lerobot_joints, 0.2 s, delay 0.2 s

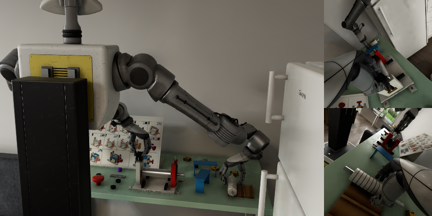R joints 14 52 -6 58 89 -90 -109, 449 -594 42, 0 0 -100, 3 100 0, 53, tips 13 16 134, 25 86 135, 6 86 135, -11 86 132. L joints 36 13 -62 109 45 -71 -9, 429 -146 158, 0 -1 -100, 2 100 -1, 22, tips 15 -31 134, 25 -69 135, 7 -69 135, -11 -68 131. Torso joints 923. Base. Camera -1015 -509 707, 96 17 -21, 18 -98 1
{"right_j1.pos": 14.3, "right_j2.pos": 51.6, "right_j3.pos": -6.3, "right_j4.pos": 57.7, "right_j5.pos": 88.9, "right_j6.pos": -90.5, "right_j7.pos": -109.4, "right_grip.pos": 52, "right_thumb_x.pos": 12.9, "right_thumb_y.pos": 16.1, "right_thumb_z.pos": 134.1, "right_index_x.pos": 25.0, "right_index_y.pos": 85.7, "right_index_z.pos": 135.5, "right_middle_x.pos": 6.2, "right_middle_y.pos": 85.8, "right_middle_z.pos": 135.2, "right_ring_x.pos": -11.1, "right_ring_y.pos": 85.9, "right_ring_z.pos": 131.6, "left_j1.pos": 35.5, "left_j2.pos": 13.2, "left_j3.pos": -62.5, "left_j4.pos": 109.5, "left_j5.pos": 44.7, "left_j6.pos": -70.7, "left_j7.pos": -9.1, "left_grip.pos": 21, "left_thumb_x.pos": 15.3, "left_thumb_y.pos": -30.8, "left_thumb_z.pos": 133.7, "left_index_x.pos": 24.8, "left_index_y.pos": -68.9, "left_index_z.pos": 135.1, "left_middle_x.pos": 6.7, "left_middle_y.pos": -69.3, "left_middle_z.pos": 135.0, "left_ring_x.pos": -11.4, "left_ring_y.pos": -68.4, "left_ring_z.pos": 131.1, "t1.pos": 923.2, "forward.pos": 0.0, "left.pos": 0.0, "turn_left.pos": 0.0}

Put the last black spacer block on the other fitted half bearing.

{"right_j1.pos": 14.3, "right_j2.pos": 51.6, "right_j3.pos": -6.3, "right_j4.pos": 57.7, "right_j5.pos": 88.9, "right_j6.pos": -90.5, "right_j7.pos": -109.4, "right_grip.pos": 52, "right_thumb_x.pos": 12.6, "right_thumb_y.pos": 16.2, "right_thumb_z.pos": 134.1, "right_index_x.pos": 24.9, "right_index_y.pos": 85.5, "right_index_z.pos": 135.5, "right_middle_x.pos": 6.1, "right_middle_y.pos": 85.3, "right_middle_z.pos": 135.3, "right_ring_x.pos": -11.0, "right_ring_y.pos": 85.9, "right_ring_z.pos": 131.6, "left_j1.pos": 34.2, "left_j2.pos": 13.0, "left_j3.pos": -63.7, "left_j4.pos": 106.7, "left_j5.pos": 43.8, "left_j6.pos": -68.0, "left_j7.pos": -11.0, "left_grip.pos": 7, "left_thumb_x.pos": 15.4, "left_thumb_y.pos": -48.9, "left_thumb_z.pos": 128.2, "left_index_x.pos": 23.6, "left_index_y.pos": -58.4, "left_index_z.pos": 132.0, "left_middle_x.pos": 6.4, "left_middle_y.pos": -64.7, "left_middle_z.pos": 133.0, "left_ring_x.pos": -11.3, "left_ring_y.pos": -64.7, "left_ring_z.pos": 130.2, "t1.pos": 923.2, "forward.pos": 0.0, "left.pos": 0.0, "turn_left.pos": 0.0}
